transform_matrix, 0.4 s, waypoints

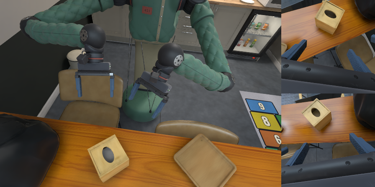R 813 -180 215, 58 10 -81, 16 -99 0, 110. L 829 6 201, 49 -34 -80, -58 -82 0, 110. Camera 1163 4 669, -64 -2 -77, -12 99 7
right matrix: 0.795 0.163 0.584 0.813 0.131 -0.987 0.097 -0.180 0.592 -0.001 -0.806 0.215; gripper: 0.110
left matrix: 0.654 -0.576 0.491 0.829 -0.461 -0.818 -0.345 0.006 0.600 -0.001 -0.800 0.201; gripper: 0.110

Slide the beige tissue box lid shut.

done
